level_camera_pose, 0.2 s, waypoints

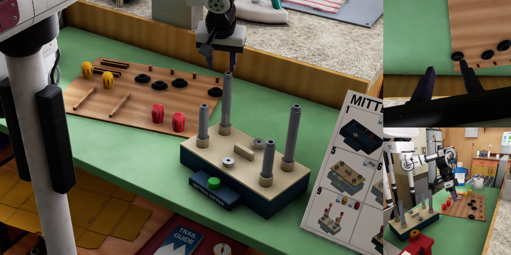R 85 609 1178, 7 93 35, -98 0 21, 44. Base. Camera 768, 1 56 83, 100 -2 0
R521652544507593535402500521044 B500500500

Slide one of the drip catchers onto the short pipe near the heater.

R521660556510588547402500521044
